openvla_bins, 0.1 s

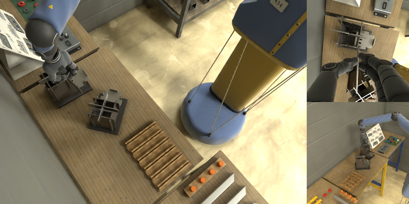R -381 -115 1055, -8 28 96, 71 -66 25, 0, tips 0 -11 176, 15 9 178, -15 10 178. Base. Camera 1187, 8 -41 -91

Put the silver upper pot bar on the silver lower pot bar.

113 118 131 129 132 136 0 128 128 128 128 128 128 128 128 128 128 128 128
